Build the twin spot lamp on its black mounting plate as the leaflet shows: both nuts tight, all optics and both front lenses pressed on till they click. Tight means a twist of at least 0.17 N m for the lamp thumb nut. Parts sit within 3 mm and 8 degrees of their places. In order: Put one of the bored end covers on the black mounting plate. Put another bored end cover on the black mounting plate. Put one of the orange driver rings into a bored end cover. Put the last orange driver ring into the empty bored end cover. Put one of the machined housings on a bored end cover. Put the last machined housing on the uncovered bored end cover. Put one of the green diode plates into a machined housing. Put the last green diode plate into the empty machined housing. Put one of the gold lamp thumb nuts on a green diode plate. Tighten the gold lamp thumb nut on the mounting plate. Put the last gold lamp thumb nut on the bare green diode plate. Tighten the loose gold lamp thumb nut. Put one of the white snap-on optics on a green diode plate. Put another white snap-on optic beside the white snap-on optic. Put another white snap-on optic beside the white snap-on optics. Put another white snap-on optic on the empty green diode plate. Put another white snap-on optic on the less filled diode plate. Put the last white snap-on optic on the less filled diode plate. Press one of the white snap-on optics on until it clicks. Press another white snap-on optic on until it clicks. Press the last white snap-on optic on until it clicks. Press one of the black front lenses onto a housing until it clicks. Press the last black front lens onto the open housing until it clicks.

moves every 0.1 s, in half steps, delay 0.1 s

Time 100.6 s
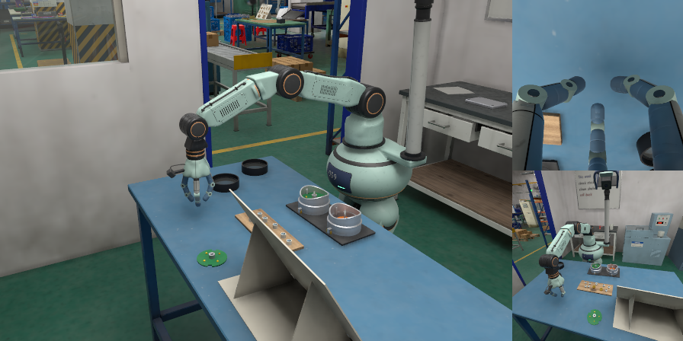C523 R449671589500600500492500600034t500475647i522513647m479512647e523583629

B503525501
B503528500
B504531500
B504533501
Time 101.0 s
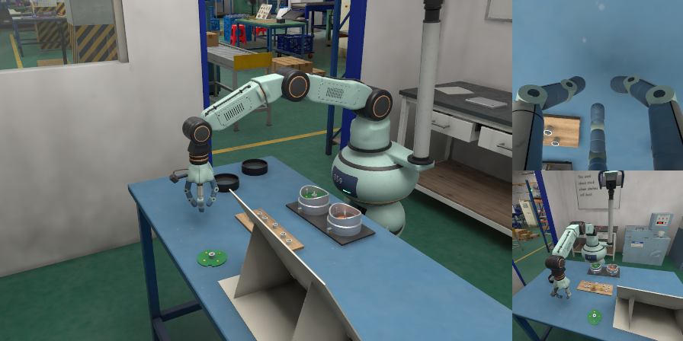C523 R453671579500600500492500600034t500475647i522513647m479512647e527583619

B504535501
B504536501
B505537500
B505538500
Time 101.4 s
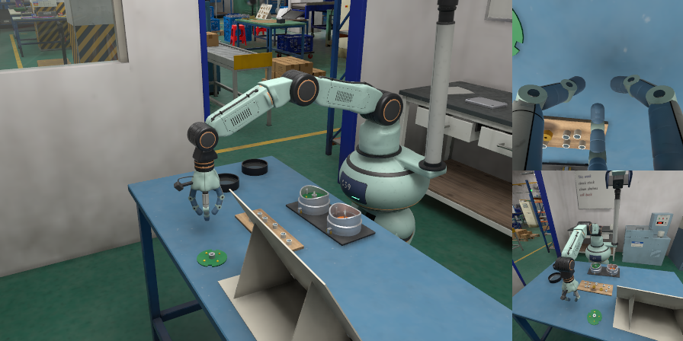C523 R460671562500600500492500600034t500475647i522513647m479512647e534583601

B505538501
B504537501
B504535501
B504533500
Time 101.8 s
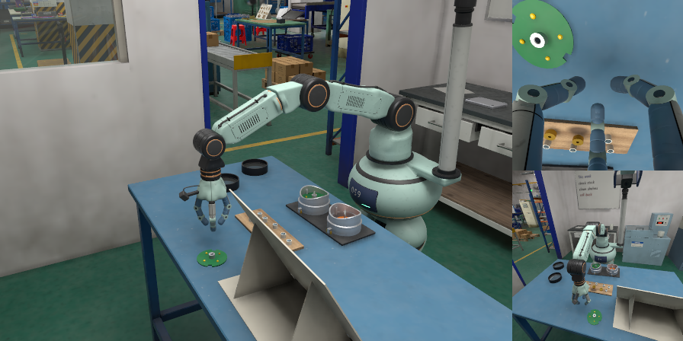C523 R466671548500600500491500600034t500475647i522513647m479512647e539583589

B504531500
B503528500
B503526501
B503522501
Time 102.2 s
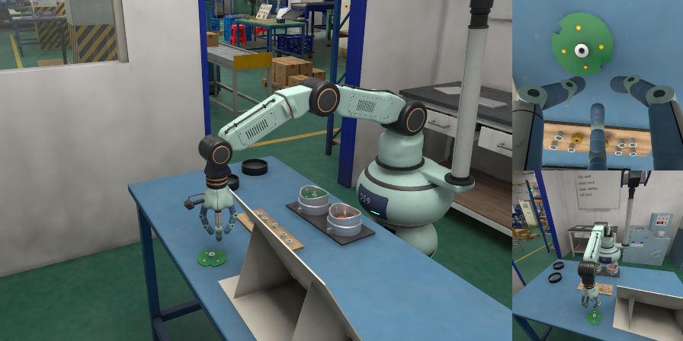C523 R471671534500600500491500600034t500475647i522513647m479512647e545583574

B502517500
B501513500
B501509500
B501505500
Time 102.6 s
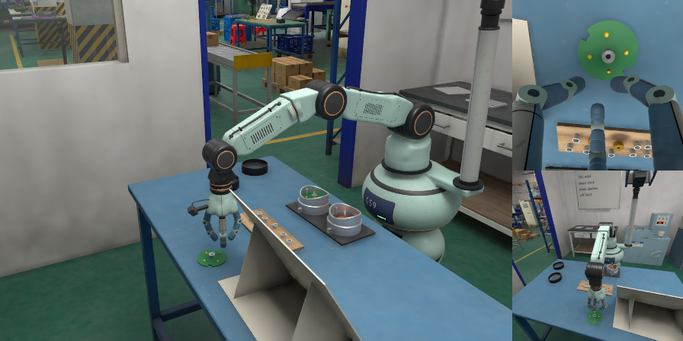C523 R474671528500600500491500600034t500475647i522513647m479512647e547583569

hold
hold
hold
hold
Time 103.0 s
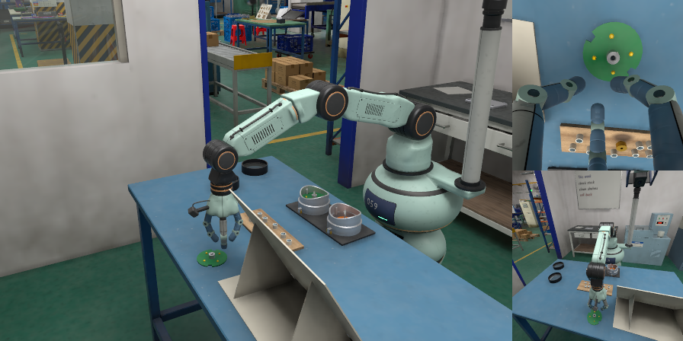C523 R474671527500600500491500600034t500475647i522513647m479512647e547583567

hold
R482500496
R462500494
R459502493498502501500
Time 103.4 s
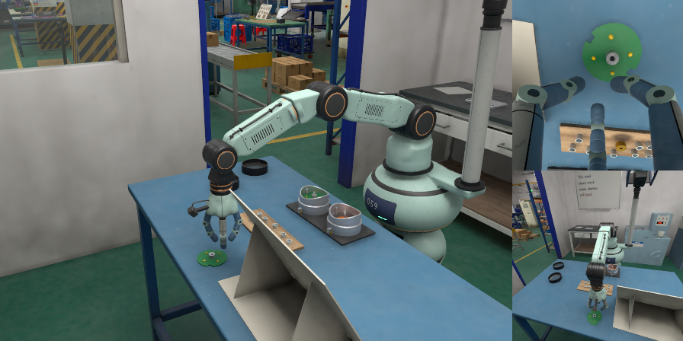C523 R473671527500600500491500600034t500475647i522513647m479512647e546585567

R467502493497502504500
R482500496
hold
hold
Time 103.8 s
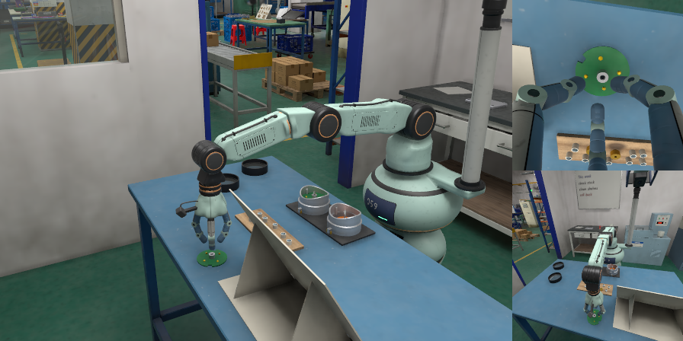C523 R466671526498600499492501600034t500475647i522513647m479512647e543599567

hold
R497518504500516500500t500502500i499499500m501499500
R496536509500530500500
R498546508499528498500t500501500
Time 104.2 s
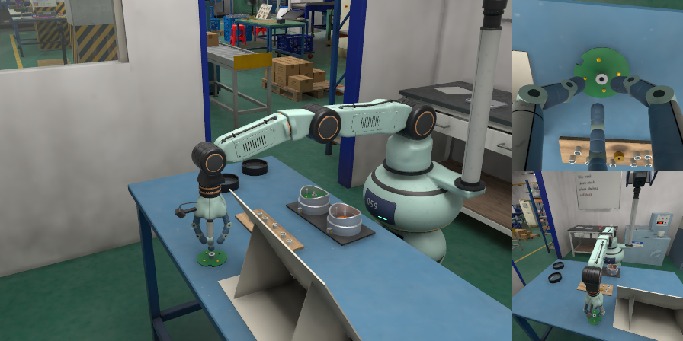C523 R466674526498600499500501600032t500476647i521513647m479512647e543599567

R498542505500518500500
R498534501500510500500
R500524500
R498514501
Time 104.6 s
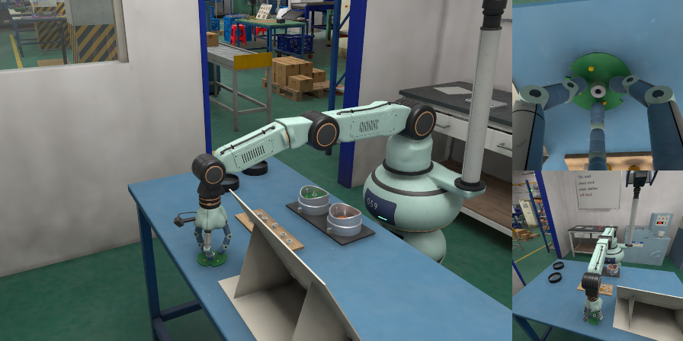C523 R466682527499600499512501599031t500477647i521512647m480511647e543605567

hold
hold
R500502500
Rm500501500
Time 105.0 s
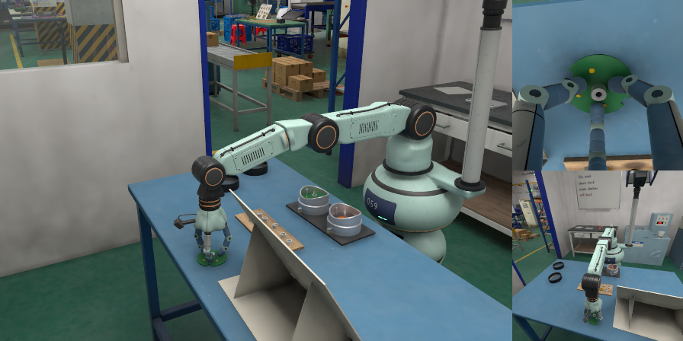C523 R465683527499600499512501599030t500477647i520511647m480511647e542607567

hold
Rt500506500i495498500m505498500
Rm504498500
Rt500506500i495498500m504498500
Rt500506500i495497500m504497500
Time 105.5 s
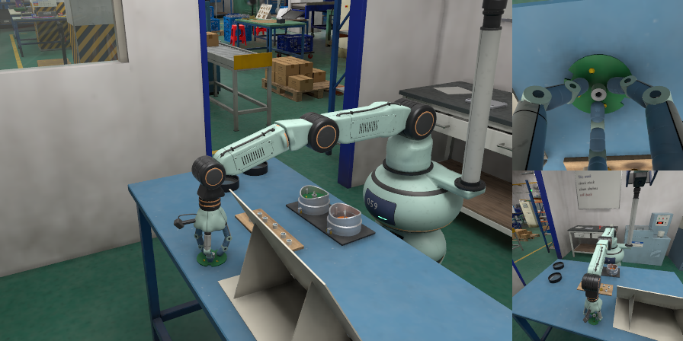C523 R465683527499600499512501599024t500481647i517510647m482510647e542607567

Rt500506500i496497500m504498500
Rt500506500i496497500m504498500
Rt500501499i500499500m505498500
Rt500500499m505497500
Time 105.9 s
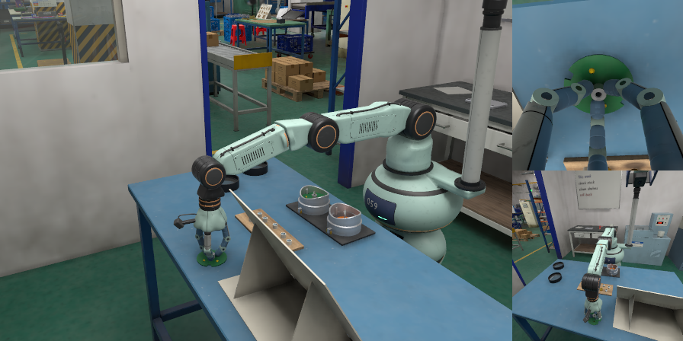C523 R465683527498600499512501599015t500486648i514508647m486508647e542606567

Rt500508496i492495495m507496496
Rt500514494i484491492m512493492
R500500500t500519491i478488487m517490488
R500490500t500515492i481489489m515491490
